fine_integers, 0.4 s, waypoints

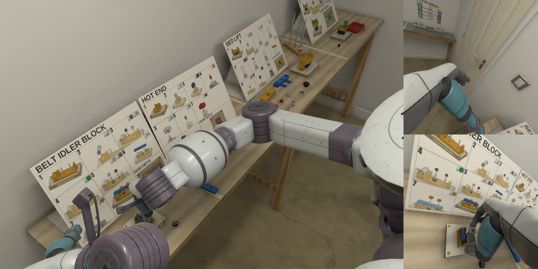R 755 -36 72, 0 0 -100, 74 -67 0, 7, tips 23 37 133, 27 75 135, 9 55 79. L 697 343 424, 66 -44 -61, -42 -89 19, 119, tips 21 14 152, 30 -130 154, 6 -130 154. Base. Camera 294 543 1017, 31 -69 -65, -91 -41 0
75502,-3554,7167,-28707,-12666,-46,743,2317,3698,13318,2727,7485,13550,863,5477,7932,69742,34333,42443,25035,-4366,11356,11900,2137,1350,15194,2994,-12957,15361,580,-13008,15449,0,0,0

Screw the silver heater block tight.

75579,-3581,7133,-28742,-12694,17,2369,2413,2771,13365,2518,8718,13530,862,5460,8895,69742,34321,42442,25031,-4369,11359,11900,2133,1348,15194,2995,-12955,15362,580,-13006,15449,-3,-22,0
